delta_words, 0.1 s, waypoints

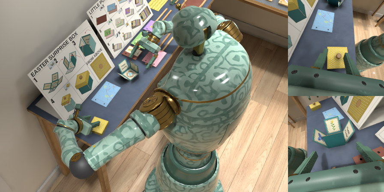R -24 1422 1269, -55 56 -62, -74 1 67, 110. L -236 1400 883, 43 66 62, 82 -1 -57, 45. Base. Camera 1464, 0 81 59, 100 0 0

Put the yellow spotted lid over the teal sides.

R right 0 tipaway 1 L right 8 down 8 near 6 B500501500
